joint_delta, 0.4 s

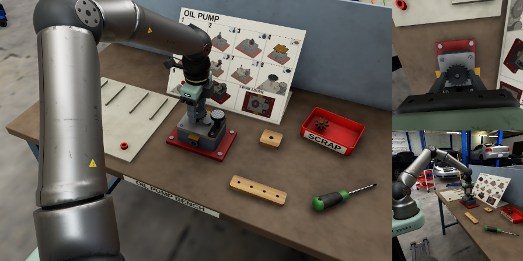R joints -38 48 -42 91 37 55 73, 601 94 106, 0 0 -100, 100 0 0, 55. Torso joints 587. Camera -47 -217 741, 64 31 -70, 43 -90 -1

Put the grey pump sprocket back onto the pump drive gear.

R503507506503505489496490
